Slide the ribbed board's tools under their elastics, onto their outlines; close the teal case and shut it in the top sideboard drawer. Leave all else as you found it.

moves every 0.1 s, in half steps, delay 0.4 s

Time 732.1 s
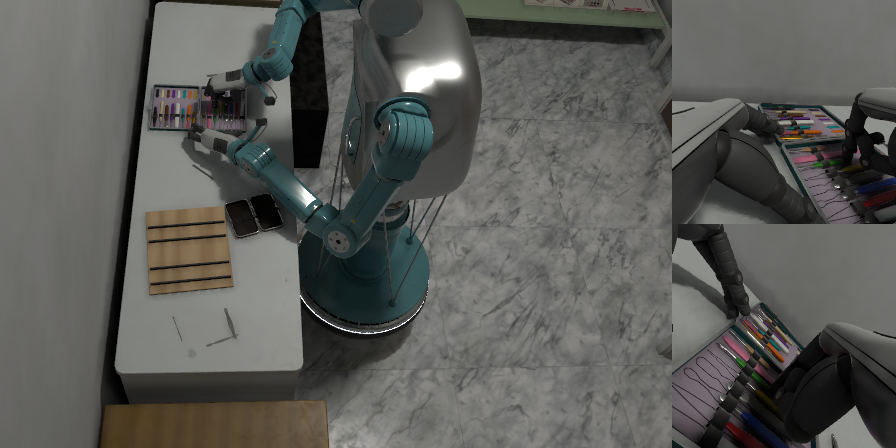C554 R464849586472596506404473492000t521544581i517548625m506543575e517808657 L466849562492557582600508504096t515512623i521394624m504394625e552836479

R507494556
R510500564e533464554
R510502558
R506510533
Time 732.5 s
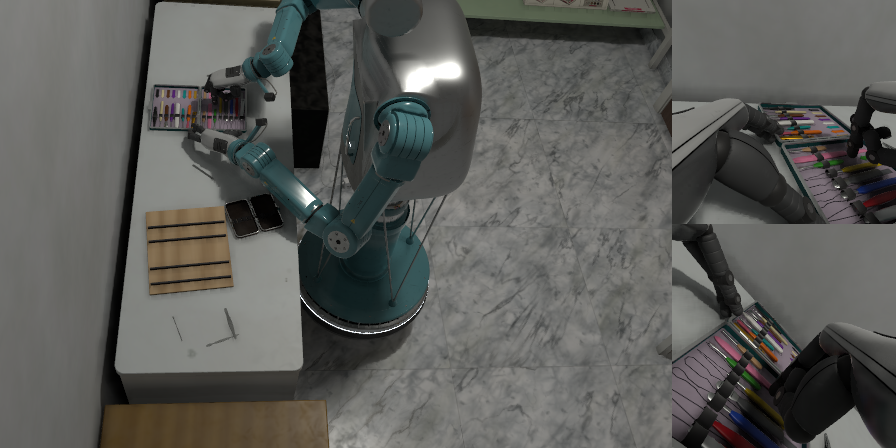C554 R464847588472596506404472492000t521544581i517548625m506543575e518807658 L466849562492557582600508504096t515512623i521394624m504394625e552836479

R503516506
R501514483
R503506470
R504500469
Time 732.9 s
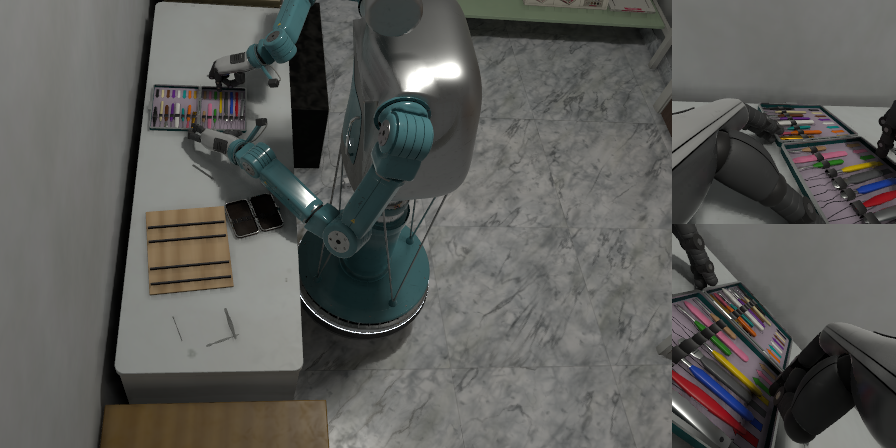C554 R465847600472596506404472492000t521544581i517548625m506543575e524801669 L466849562492557582600508504096t515512623i521394624m504394625e552836479

R506500471
R504500472
R501500475
R501500486
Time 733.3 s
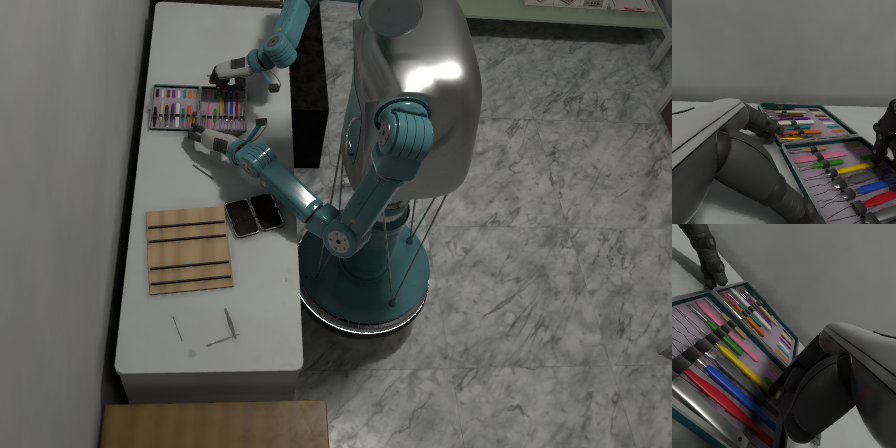C554 R466849597472596506404473492000t521544581i517548625m506543575e524803667 L466849562492557582600508504096t515512623i521394624m504394625e552836479

R500500494
hold
R500500500
R501498501
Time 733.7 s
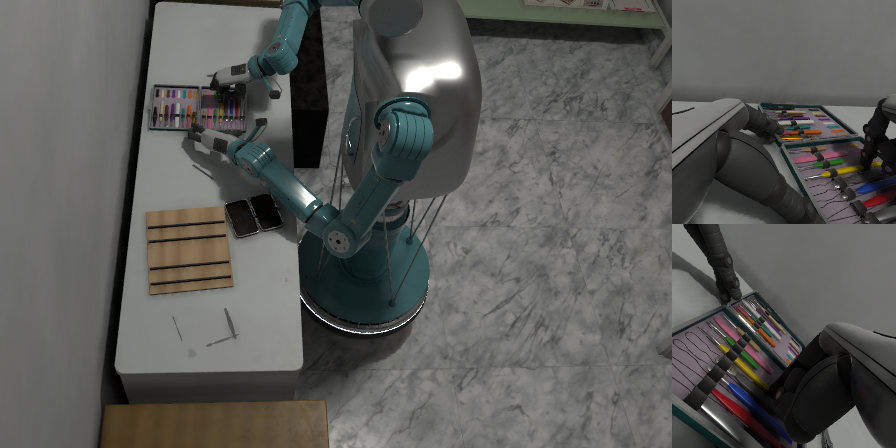C554 R467849591472596506404473492000t521544581i517548625m506543575e521806662 L466849562492557582600508504096t515512623i521394624m504394625e552836479

R501490507
R501482516
R507486534
R516496545e525470539
R514510530
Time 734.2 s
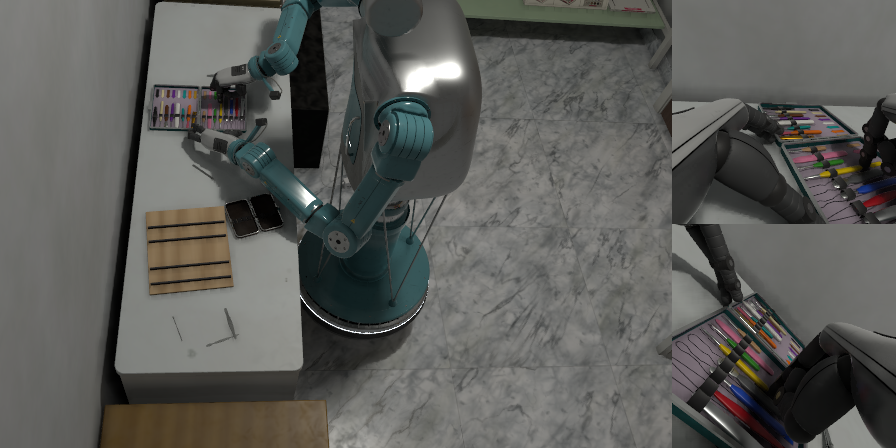C554 R467849591472596506404473492000t521544581i517548625m506543575e521807662 L466849562492557582600508504096t515512623i521394624m504394625e552836479

R504518504
R501514483
R504506472
R506502471
